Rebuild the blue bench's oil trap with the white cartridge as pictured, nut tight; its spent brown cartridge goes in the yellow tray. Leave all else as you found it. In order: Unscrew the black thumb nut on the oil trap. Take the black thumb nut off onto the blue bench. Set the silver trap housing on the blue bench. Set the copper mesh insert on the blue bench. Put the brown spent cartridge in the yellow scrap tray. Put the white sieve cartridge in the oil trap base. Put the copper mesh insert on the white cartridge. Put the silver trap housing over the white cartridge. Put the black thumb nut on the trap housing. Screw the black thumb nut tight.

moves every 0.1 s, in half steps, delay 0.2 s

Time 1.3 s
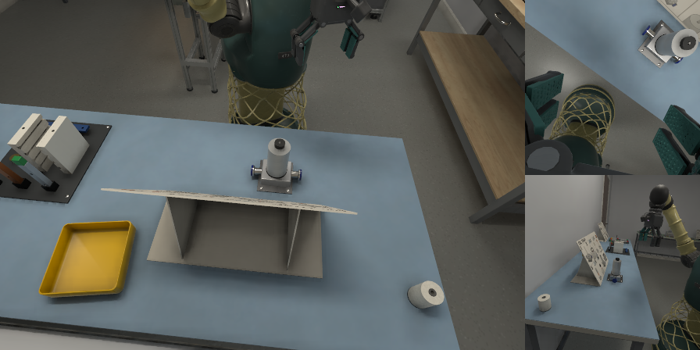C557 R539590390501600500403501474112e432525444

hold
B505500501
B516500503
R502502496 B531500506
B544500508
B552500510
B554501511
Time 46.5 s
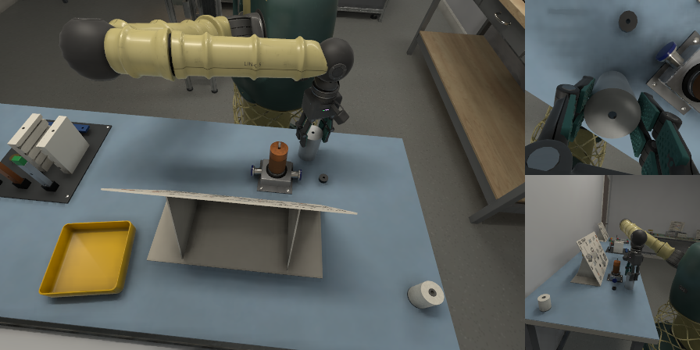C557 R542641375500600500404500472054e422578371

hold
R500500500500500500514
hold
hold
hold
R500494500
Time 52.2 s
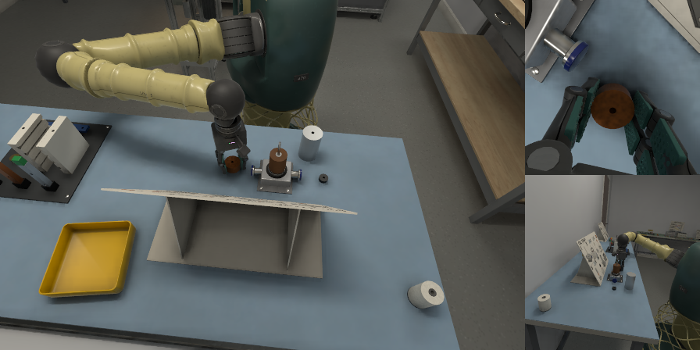C557 R484657362500600500404500472043e373610405

hold
hold
R503494500
R501478502
R501456502
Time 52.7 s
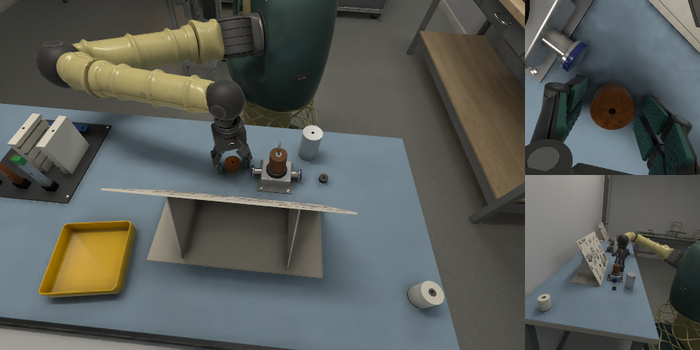C557 R484657362500600500404500472068e373610405

R504430499
R509412499e515472487
R517402496e522464479
R524404493e529454475
R537406490e538444468
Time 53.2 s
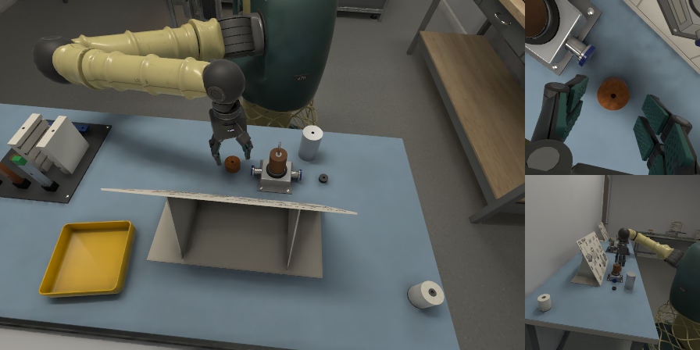C557 R485641362501600500404501471068e376604403

R551414488e548440461
R567430484e560438453
R581448479e568442447
R590478475e571452444
R587506477e567466450
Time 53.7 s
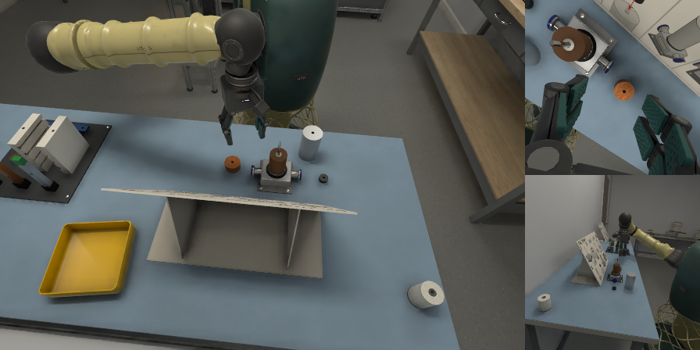C557 R498618358500600500404500472068e390588392

R566534482e548486461
R543556489e527504473
R521570495e507518485
R507574500e494528492
R498564501e490528497
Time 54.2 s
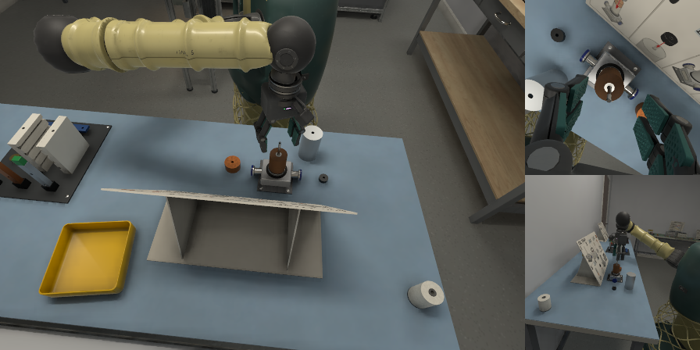C557 R516627353500600501404500472068e401585382

R498550501e493522497
R500526500
R501508502
hold
hold
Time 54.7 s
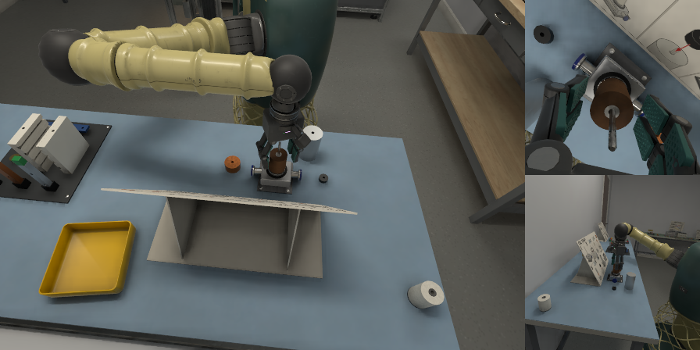C557 R516638353500600500404500472068e400589381

hold
Re500480507
Re502460516
Re503456518
Re506454518
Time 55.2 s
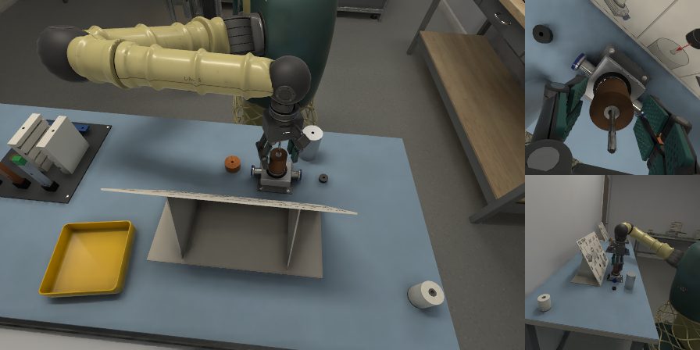C557 R516638353500600500404500472068e400585383

Re507452520
Re508452521
Re508452521
Re511452522
Re512450523
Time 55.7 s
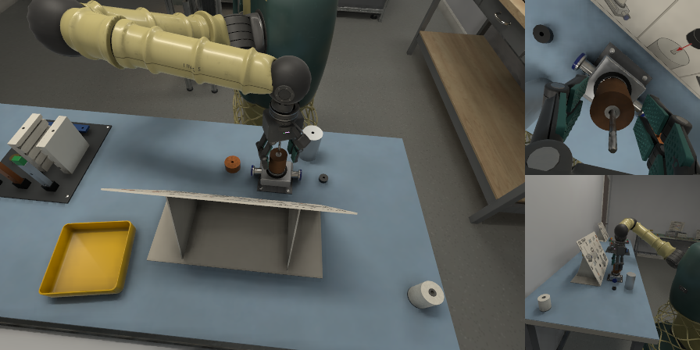C557 R516638353500600501404501472068e402573388

Re515450524
Re515448524
R500498500e517448524
Re521448527
Re523448528
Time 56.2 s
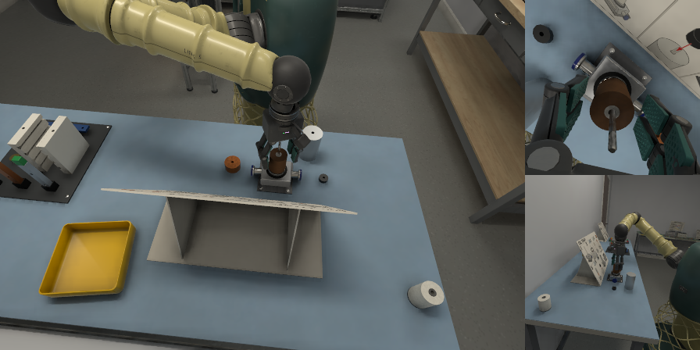C557 R516638353500600501404501472068e405559394

Re525446529
Re528446529
Re526454526
hold
hold
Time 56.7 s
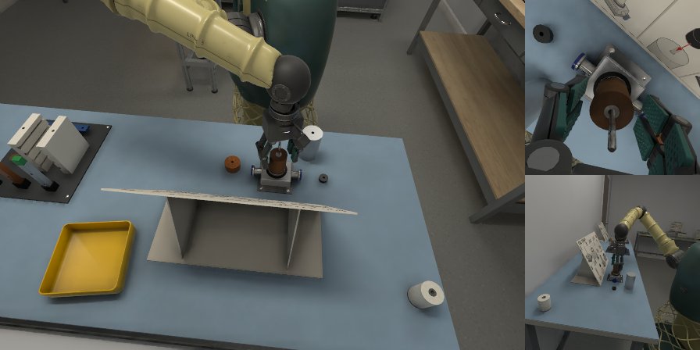C557 R516638353500600500404501472068e412545402

hold
R500500500498500501468
hold
R501498502500500500500
hold
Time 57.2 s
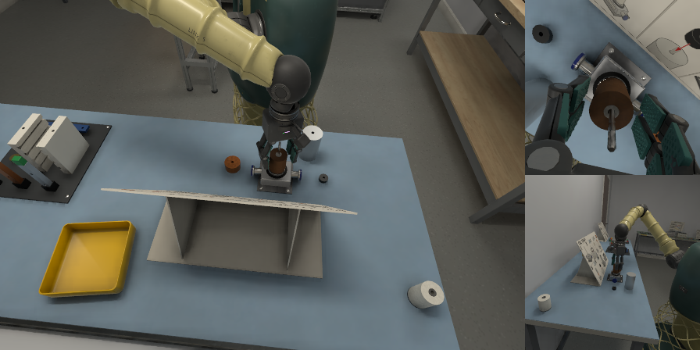C557 R516638353500600500404500472044e413544402

R500492500
R500472500
R503446500500500500490
R501418502e496482525
R500400500e495480528
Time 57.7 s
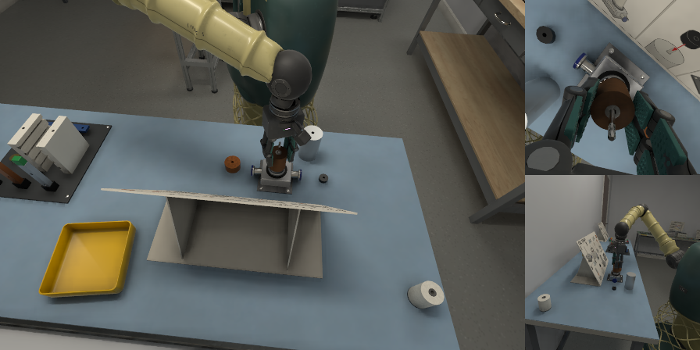C557 R516630353500600500404500472044e412543405

R501396502e494490519
R496404498e483510504
R477424492e471532494
R452444485e454548494
R423466479e440552506
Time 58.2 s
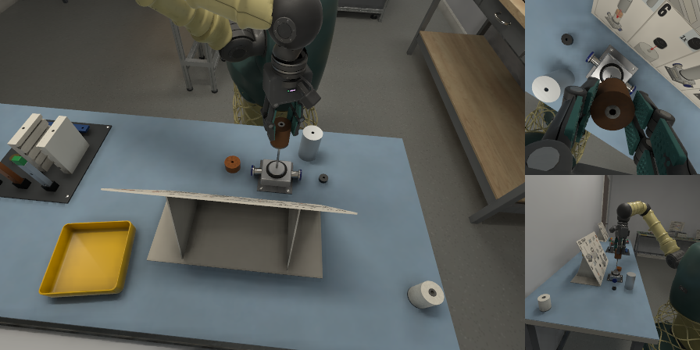C557 R513605352500600500404500471044e408544408

R405482474e433560509
R398494474e426580503
R394502472e433578509
R394510472e440568519
R399510476e445562522
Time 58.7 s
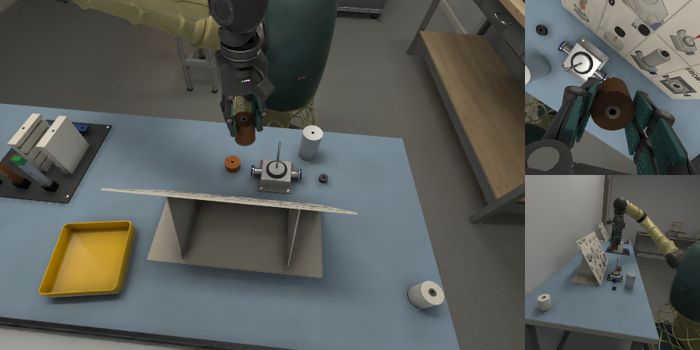C557 R489602346501600500404501471044e389562410

R398514477e449562524
R397516476e451564525
R395518477e455566523
R397520476e460566519
R399522476e464566518
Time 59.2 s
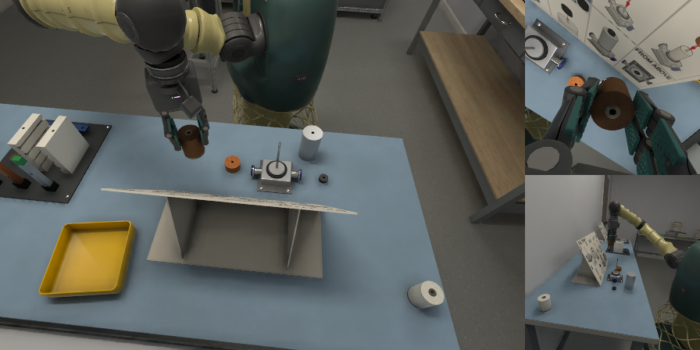C557 R461606339501600500404501471044e375580417

R399524476e468576510
R398524474e471578508
R400528470
R404530465
R411530461e488546504
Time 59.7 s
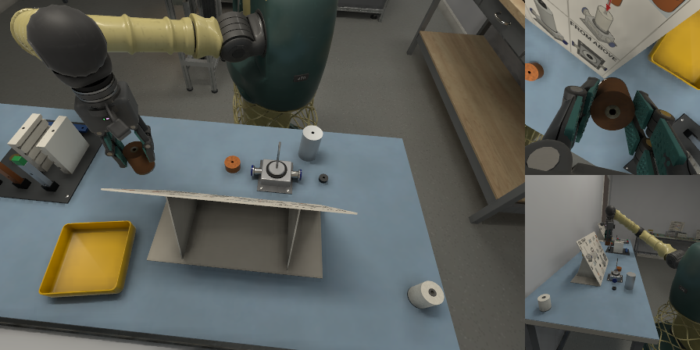C557 R431613331501600500404501471044e366600421

R418534450e495534496
R427542439e501514492
R441546427
R456548421
R472550417
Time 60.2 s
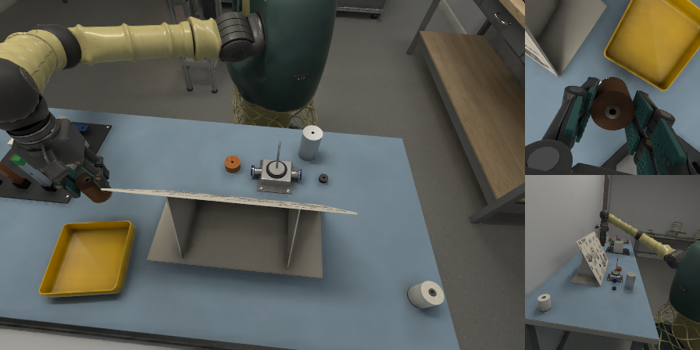C557 R410624314501600501404502471044e365606419

R481556418
R487562420
R491566433
R497560455
R501548477497500502500
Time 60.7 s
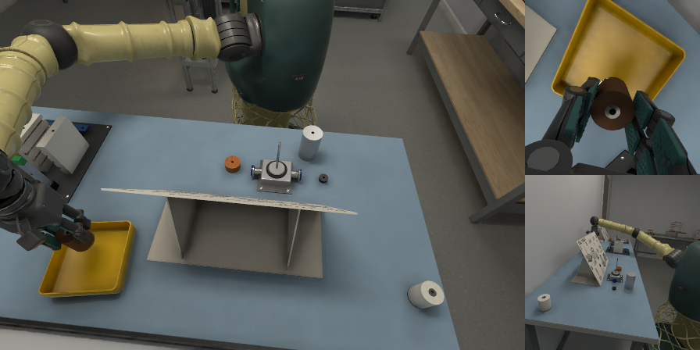C557 R403641293501600501404501472044e373598409

R504534492
R504520499
R504510502
R504502502
hold
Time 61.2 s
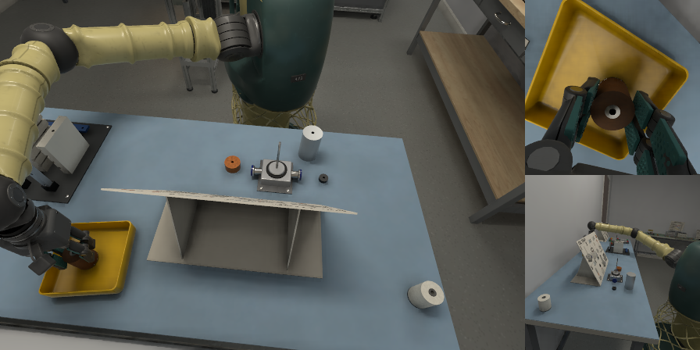C557 R404648291500600500404500472044e374599408

hold
R501500502500500500528
hold
R500502500
hold
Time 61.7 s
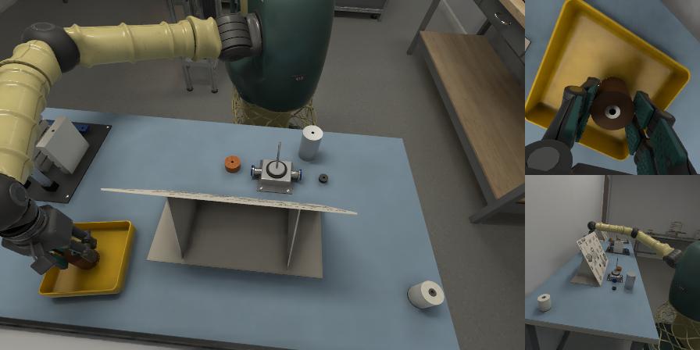C557 R404648292500600500404500471071e374599408

hold
hold
R498494501
R498474501
R500448500
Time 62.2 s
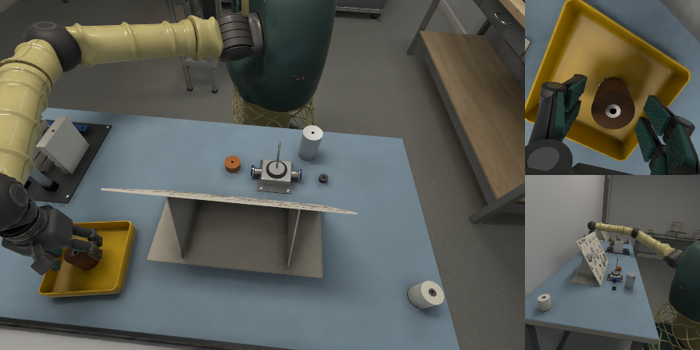C557 R404647292500600500404500471072e374599408

R502416499
R504396499
R510384500e522458489
R516386498e526458484
R528388495e533452481
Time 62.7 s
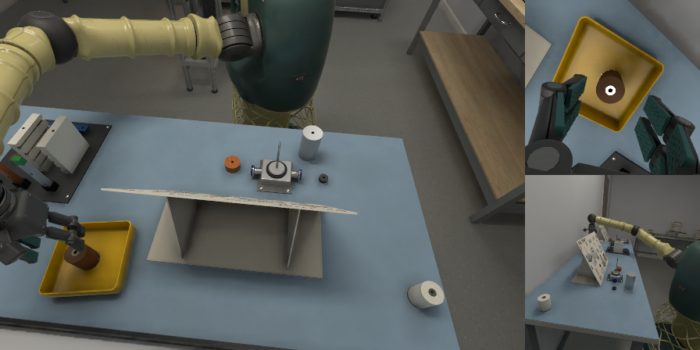C557 R404622291501600499404500471072e377589406

R540392494e538448478
R550398494e541450478
R561402493e546450475
R573414492e548456471
R582424488
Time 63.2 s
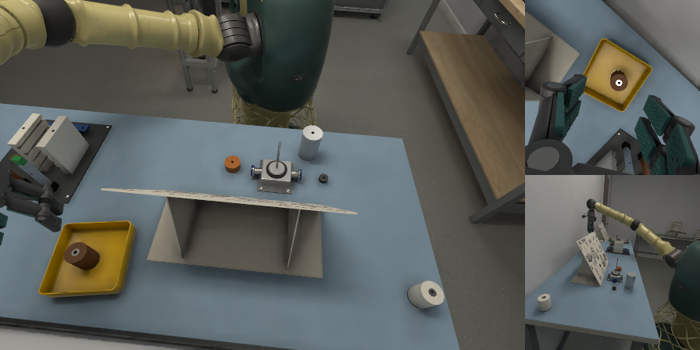C557 R414596289500600500404500471072e389574401

R590436488
R591446487e560446481
R591456487
R594462487
R596472486
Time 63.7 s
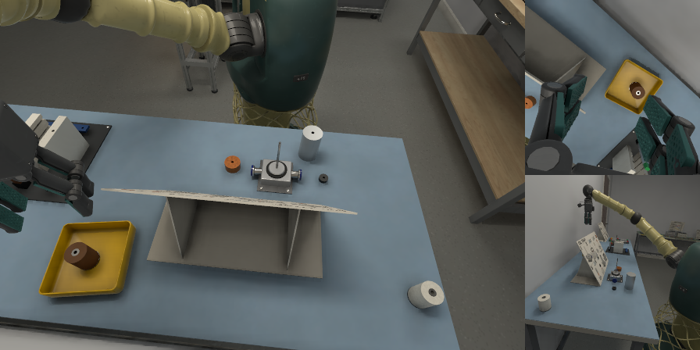C557 R440578286499600500404499471072e406559395

R603476486e559474473
R613476490e561478471
R615480492e563478475
R613488490e566480475
R611494490e566484475
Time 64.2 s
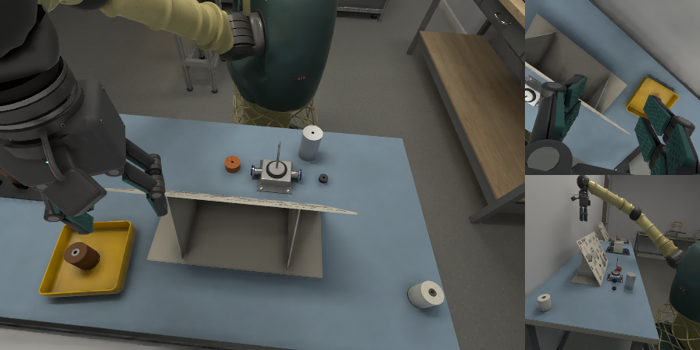C557 R468571283500600500404500471072e423551388

R613498490e569488473
R615500492e570490474
R613506490e570492474
R612510489e573494475
R612516489e573498475
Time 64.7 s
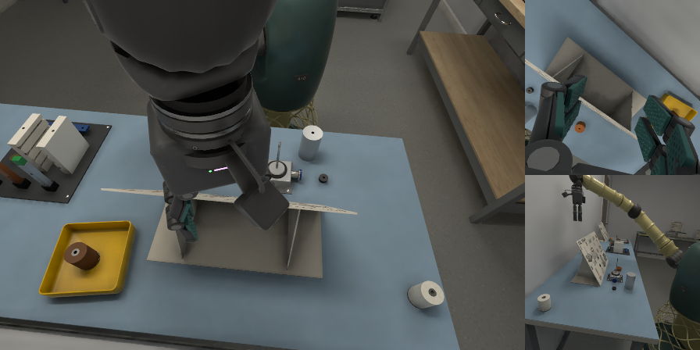C557 R502571280500600500404500472072e443548380

R613518493e574502477
R610520493e574506477
R609524491e574510477
R608532489e577512477
R607536492e577516480
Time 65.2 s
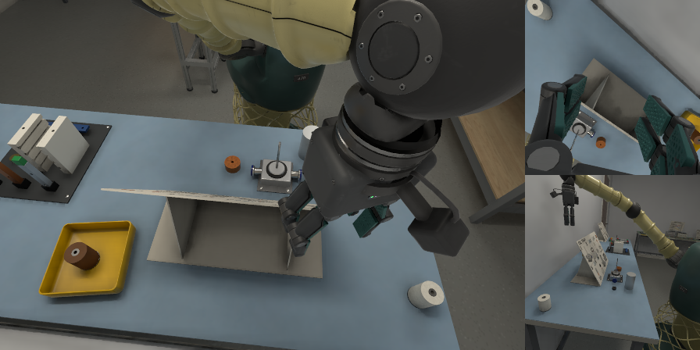C557 R532577277500600500404500472072e464549374

R605538492e577520480
R605542492e577524480
R602550491e578526481
R599556491e577530484
R595560491e574536484
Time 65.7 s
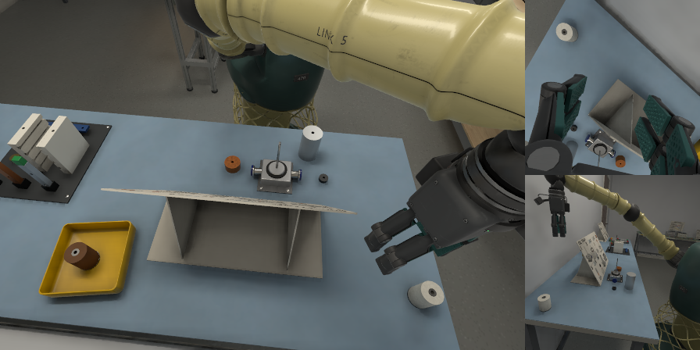C557 R560589275500600500404500472072e486555368

R593564493e570538484
R586570493e563540485
R580578492e558544485
R571586493e551546486
R564592494e543546489
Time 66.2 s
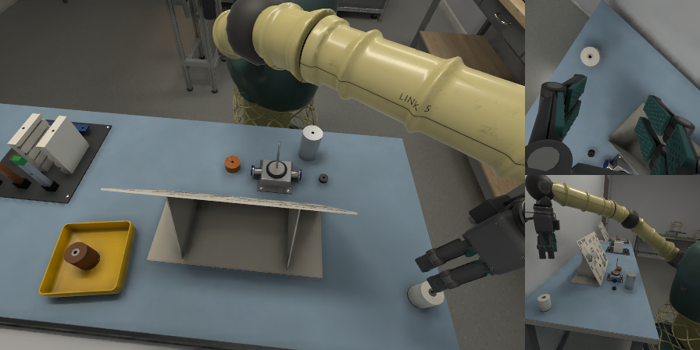C557 R584608273500600500404500472072e506566364

R550596494e530544486
R537600496e514542485
R523598498e501536484
R512582499e493526487
R504552499e491516491
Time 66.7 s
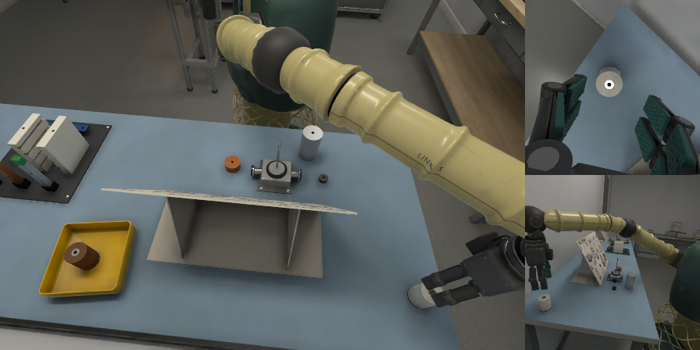C557 R595635271500600500404500472072e513578360

R500524500e492508496
hold
hold
hold
hold
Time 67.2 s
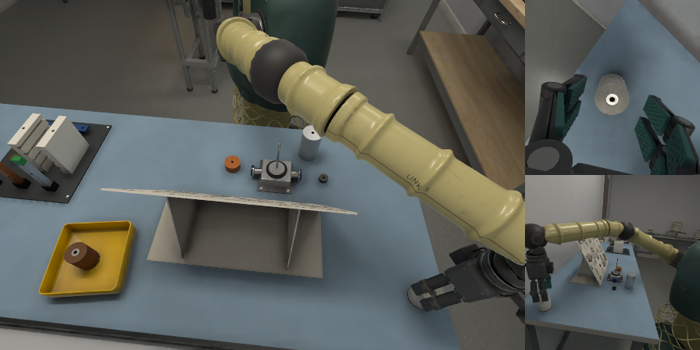C557 R595640271500600500404500472072e512580359

R501524502
R501548502
R500552500
R500536500
R498516501
R500504500
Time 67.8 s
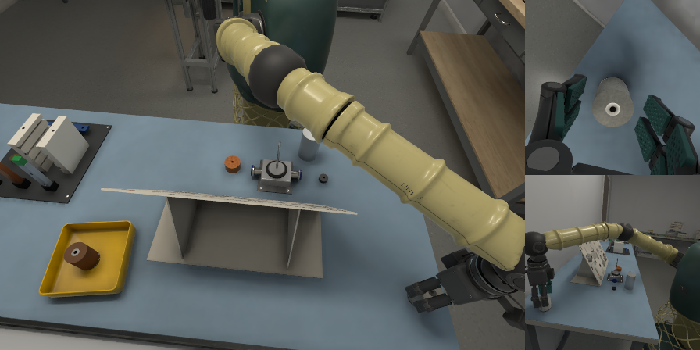C557 R595649271500600500404500472072e512583357

hold
hold
R501500502500500500464
hold
hold
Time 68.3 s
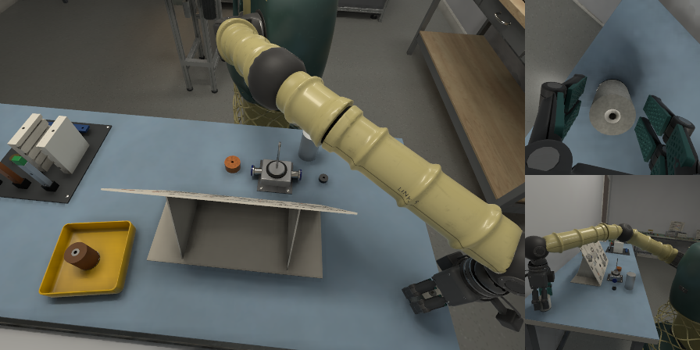C557 R595650271500600500404500472071e511583357

R500498500
hold
hold
hold
R500488500500500500490
R498476504
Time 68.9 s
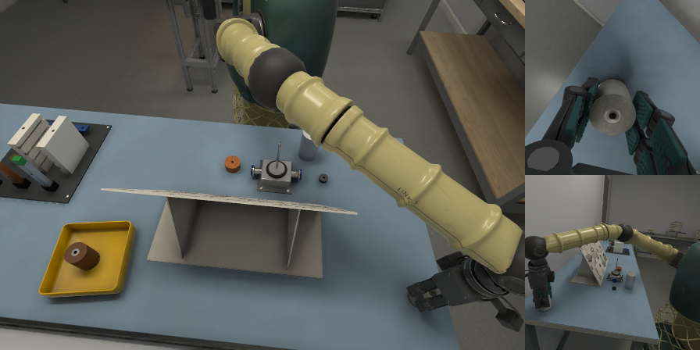C557 R595650271500600500404500472044e512583357

R492452516e479470508
R484432533e462450512
R472426554e438434517
R464432570e423426523
R457442577e418428526
